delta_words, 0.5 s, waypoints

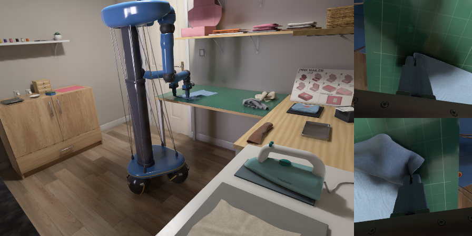R 75 546 2000, 3 100 2, -65 3 -76, 2. L -56 547 2112, 3 100 2, 65 -4 76, 2. Base. Camera 1380, -2 36 93, 100 6 0

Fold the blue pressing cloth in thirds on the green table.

R left 53 away 20 tipnear 2 tipleft 2 close 2 L left 52 away 20 tipnear 2 tipleft 2 close 1 B500500500
